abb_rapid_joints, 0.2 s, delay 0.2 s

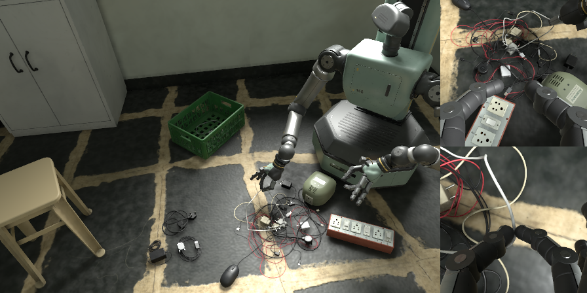R joints 9 23 -26 100 3 -77 135, 589 -256 91, 49 -21 -84, -34 -94 4, 0, tips 0 -9 147, 23 77 145, 0 9 148, -23 77 145. L joints 20 44 -17 134 -72 -28 171, 486 102 307, 50 -58 -64, -77 -64 -1, 22, tips 0 21 145, 23 -103 129, 0 -18 146, -23 -103 129. Torso joints 68. Camera 1421 383 1405, -48 -54 -69, -68 73 -9
T_ROB_R: MoveAbsJ [8.9,23.2,-25.8,100.4,2.9,-77.1,135.2], vmax, fine, tool0;
T_ROB_R: g_MoveTo 0.0;
T_ROB_R: Set_thumb [0.0,-8.7,146.7];
T_ROB_R: Set_index [23.0,77.4,145.3];
T_ROB_R: Set_middle [0.0,8.9,147.8];
T_ROB_R: Set_ring [-23.0,77.5,145.3];
T_ROB_L: MoveAbsJ [19.7,44.1,-16.9,133.9,-72.0,-28.0,170.8], vmax, fine, tool0;
T_ROB_L: g_MoveTo 21.8;
T_ROB_L: Set_thumb [0.0,21.1,145.0];
T_ROB_L: Set_index [23.0,-102.7,129.0];
T_ROB_L: Set_middle [0.0,-18.4,146.2];
T_ROB_L: Set_ring [-23.0,-102.7,129.0];
Set_torso [68.2];

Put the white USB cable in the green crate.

T_ROB_R: MoveAbsJ [2.1,22.7,-23.0,108.7,1.8,-81.0,132.9], vmax, fine, tool0;
T_ROB_R: g_MoveTo 0.1;
T_ROB_R: Set_thumb [0.0,4.2,140.9];
T_ROB_R: Set_index [23.0,77.3,145.4];
T_ROB_R: Set_middle [0.0,-8.8,140.0];
T_ROB_R: Set_ring [-23.0,77.6,144.6];
T_ROB_L: g_MoveTo 21.5;
T_ROB_L: Set_thumb [0.0,20.7,144.5];
T_ROB_L: Set_index [23.0,-103.0,129.1];
T_ROB_L: Set_middle [0.0,-18.8,146.3];
T_ROB_L: Set_ring [-23.0,-103.0,129.1];
